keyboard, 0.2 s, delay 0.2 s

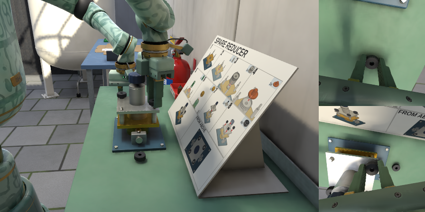R -8 247 633, 0 100 0, 49 0 -87, 26. L -112 350 863, 0 100 0, -100 0 -4, 25. Base. Camera 1225, 1 38 92, 100 -2 0

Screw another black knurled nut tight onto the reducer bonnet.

R> f1 x26 L> x25
